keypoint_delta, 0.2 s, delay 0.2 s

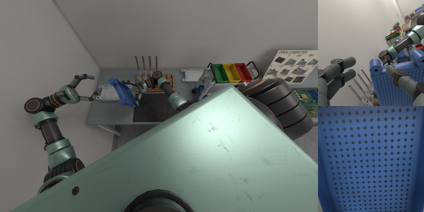R -210 604 358, -88 19 -44, -48 -31 82, 126, tips 0 -87 137, 12 87 137, -12 88 137. L -312 423 309, 86 0 51, 42 56 -72, 50, tips 0 34 145, 12 -33 146, -12 -33 146. Base. Head -31 65. Camera 866, 0 91 42, 100 0 0

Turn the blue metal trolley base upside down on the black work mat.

R467491498502466489506441480t500536511i500471510m500471511 L505499502502503497498498503t500500500i500500500m500500500 B500500500
